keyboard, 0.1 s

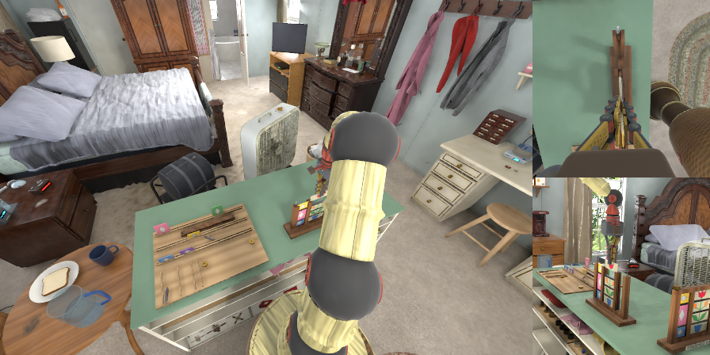R 256 702 637, 1 100 2, 40 1 -92, 3. Base. Camera 954, 0 69 72, 100 0 0

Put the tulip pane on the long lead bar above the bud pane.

> f8 x3
